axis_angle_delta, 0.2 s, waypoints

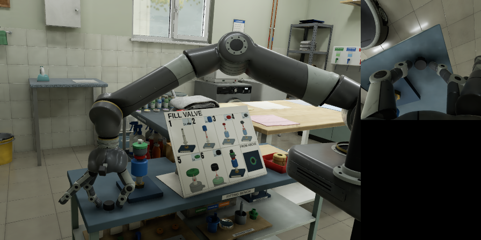R 331 644 806, 0 0 -100, 29 96 0, 41, tips 0 -34 176, 30 125 157, 0 31 178, -30 122 160. Camera -482 702 1259, 92 -31 -23, -31 -95 5

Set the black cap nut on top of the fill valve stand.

position: 0.0 0.0 -0.3; rotation: 0.93 -0.33 -0.15 0.1; gripper: 3.5; thumb: 0.0 0.4 0.0; index: 0.0 0.0 0.0; middle: 0.0 -0.4 0.0; ring: 0.0 0.3 -0.3
